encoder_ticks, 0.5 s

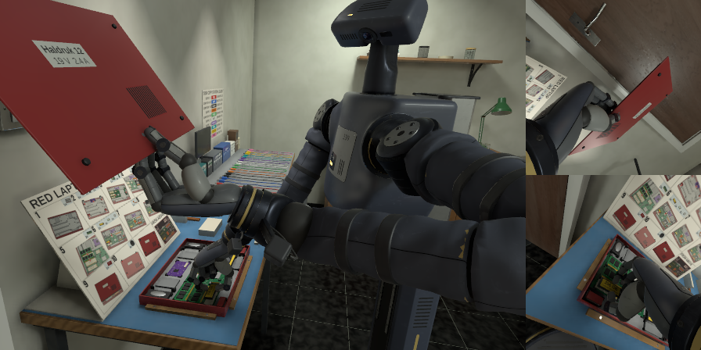R joints 25 -1 -61 104 -11 -108 71, 420 60 28, -7 2 -100, 97 -25 -7, 9, tips 18 30 107, 18 62 108, 7 44 63, -11 42 56, -22 41 51. L joints 47 90 -67 139 -55 -55 -60, 482 321 443, 49 -14 86, -86 3 50, 0, tips 15 -41 123, 21 -54 125, 3 -51 125, -12 -49 117, -28 -53 108. Torso joints 707. Base. Camera 384 724 522, -11 -95 -29, -99 10 4
2337,2031,1355,3228,1926,817,2852,9,18,30,107,18,62,108,7,44,63,-11,42,56,-22,41,51,2588,3077,1289,3631,1426,1426,1360,0,15,-41,123,21,-54,125,3,-51,125,-12,-49,117,-28,-53,108,707,0,0,2048

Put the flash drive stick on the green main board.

2322,2045,1347,3234,1908,849,2872,0,18,33,105,19,56,106,7,44,63,-11,42,56,-21,41,52,2588,3076,1289,3631,1425,1425,1359,0,17,-80,99,19,-31,113,5,-36,116,-12,-48,117,-27,-53,108,707,0,0,2048
